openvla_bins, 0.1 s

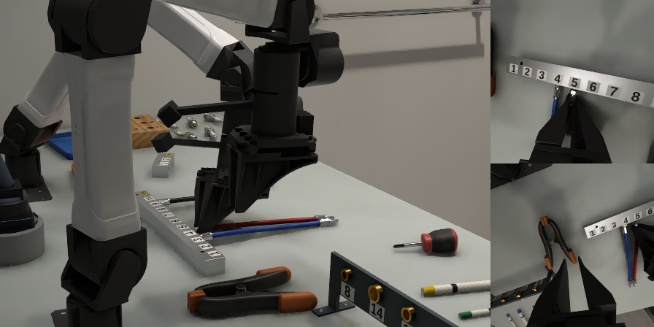R -10 48 1045, -4 96 29, -30 -29 91, 21. L -67 95 1226, -14 99 -6, -45 -1 89, 10. Camera 1278, 2 -95 -30

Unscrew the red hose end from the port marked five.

128 128 128 128 128 128 71 128 128 128 146 126 137 1
